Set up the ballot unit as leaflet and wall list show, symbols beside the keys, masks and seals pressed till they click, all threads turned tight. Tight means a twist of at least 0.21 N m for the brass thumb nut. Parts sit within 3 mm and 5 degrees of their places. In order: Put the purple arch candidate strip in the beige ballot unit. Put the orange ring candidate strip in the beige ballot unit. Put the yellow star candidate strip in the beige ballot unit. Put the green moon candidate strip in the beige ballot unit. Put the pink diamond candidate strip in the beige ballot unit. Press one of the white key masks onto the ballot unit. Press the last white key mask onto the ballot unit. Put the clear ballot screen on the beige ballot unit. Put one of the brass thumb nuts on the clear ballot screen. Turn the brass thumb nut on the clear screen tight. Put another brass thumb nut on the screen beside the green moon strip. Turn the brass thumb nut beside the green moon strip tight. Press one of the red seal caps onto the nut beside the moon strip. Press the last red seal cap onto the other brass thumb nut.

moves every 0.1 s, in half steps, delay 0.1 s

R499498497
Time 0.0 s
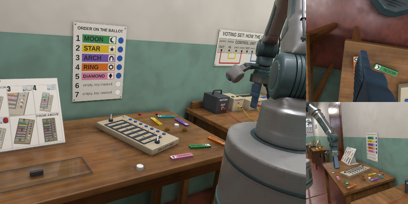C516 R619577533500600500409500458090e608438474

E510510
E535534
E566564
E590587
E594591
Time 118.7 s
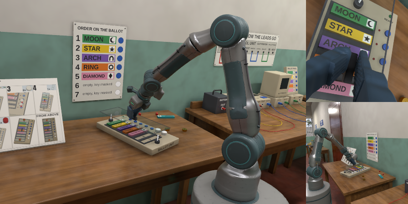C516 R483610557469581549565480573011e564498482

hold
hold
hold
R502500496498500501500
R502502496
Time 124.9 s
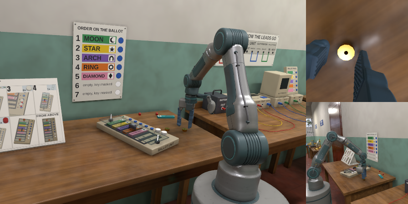C516 R559630588504600499596496473041e576508515

hold
hold
R499506498500496500494
R500514500500494500500
R500522500499492498500
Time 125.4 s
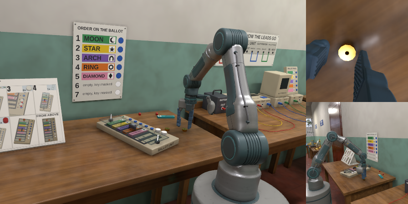C516 R559631588504600499597496475037e576509515

R500524500500494500500
R500518498500496500500
R502512498500498500500
hold
hold
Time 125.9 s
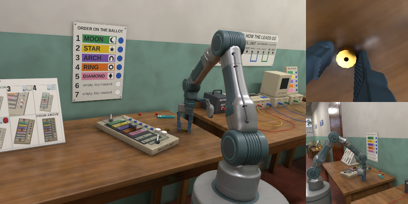C516 R559636588505600499598495479035e575511518

hold
R500496500500500500465
hold
R500498498
hold
hold
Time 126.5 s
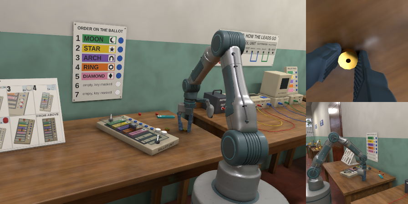C516 R559636589505600499598495479025e575511519

hold
R500494498
R500488498
R500476498
R500466498
R500462498
R500468500
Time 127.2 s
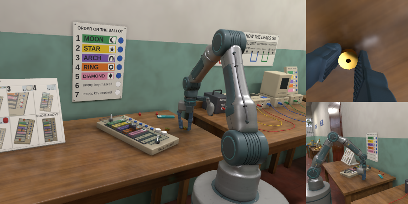C516 R559632588505600499598495479025e576509517

R502478498
hold
hold
hold
R500486498502500502500
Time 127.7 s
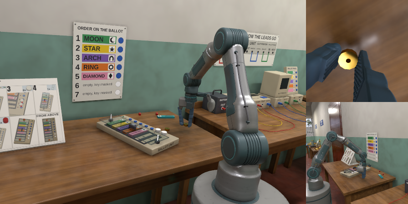C516 R559628588505600499598495479025e576508514

R497470497509498502500
R487446486526492509500
R471430469544486515500
R452424444557476519500
R438434423560468518500
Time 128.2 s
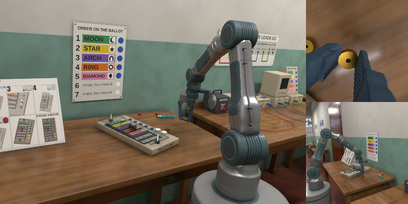C516 R555617585497598520599506485025e579501501

R426450405546460514500
R420462392531456507500
R419472384514452500500
R418480378500450492500
R420488376483448479500
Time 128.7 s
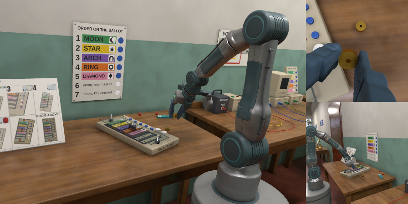C516 R535606556477587543595511528025e590494464

R423498377469448468500
R434506388456452455500
R447516402453460449500
R464532427461472456500
R479544453474484472500
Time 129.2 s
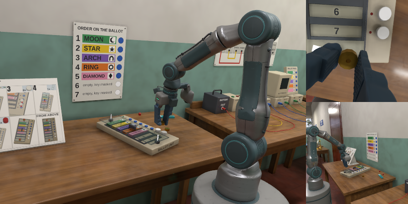C516 R519609531501600510579493561025e580494472

R493540477487494487500
R499524492495498496500
R503510497
hold
hold
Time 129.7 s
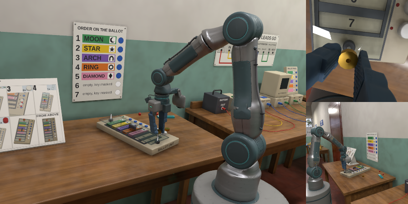C516 R518616528506600504577493563025e574496477

hold
hold
hold
R503498500
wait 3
R503500500
R503504500
R503508500
R501510498
R501508498
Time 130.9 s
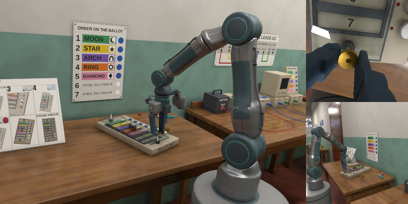C516 R518617528507600504577492563025e573496478

R501506498
R501502498
hold
hold
R503502500
R503508500
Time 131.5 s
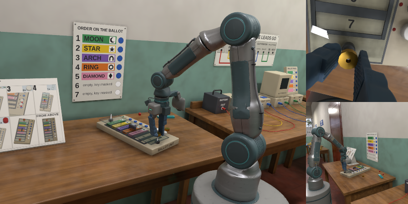C516 R518619528507600504577492563025e572496478

R503514500
R501516498
R501514498
R501508498499506502500
R503502497499528502500
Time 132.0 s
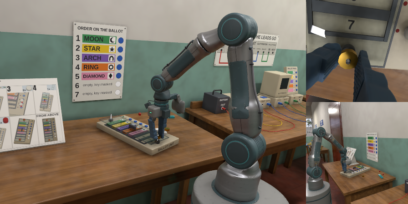C516 R518622528507600504577492563025e570497480

R505502494500556500500
R507502490500586500500
R505502487500608500500
R503502486500618500500
R500502486498620498500
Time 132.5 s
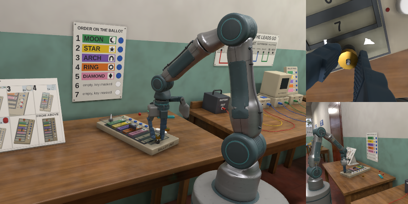C516 R519622526507600499600493504025e570497480

R497502486498620498500
R496502487500620500500
R494502489500620500500
R492500491499620498500
R489500494497620500500
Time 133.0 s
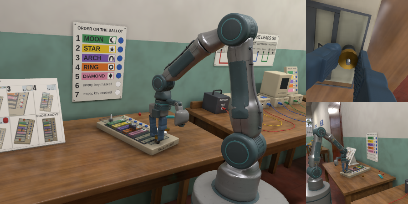C516 R517623523502600493554493416025e571497480

R488500496497620501500
R490500499498622501500
R490500501500622500500
R491502506500620500500
R492502507499620503500
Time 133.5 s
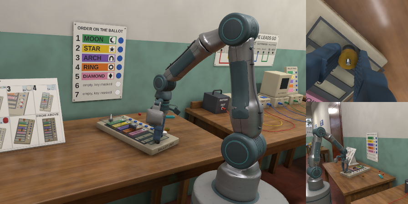C516 R514623523495600494454493411025e572496480

R494500509499620503500
R496502510499620501500
R500502512499620502500
R502502511500620500500
R504502513500620500500
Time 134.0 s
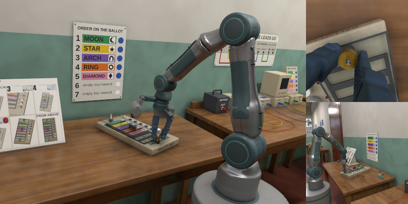C516 R512623525492600500402492484025e572496479

R507502512500620502500
R509502510502620501500
R511502508502620499500
R513502507500620500500
R515502504500616500500
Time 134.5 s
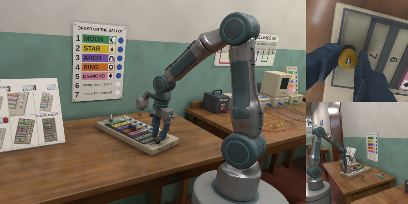C516 R514623529496600506445493583025e572496479

R512502502503602499500
R510502501502580499500
R506502499500546500500
R504502500500518500500
hold
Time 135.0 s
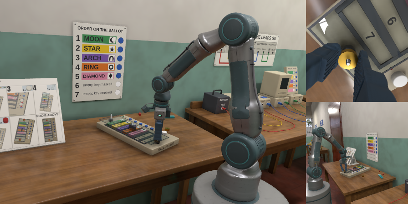C516 R516623529501600507509493599025e571496479

hold
R502500500
R502498500502502500514
hold
R502498500500500500500
R502498498
hold
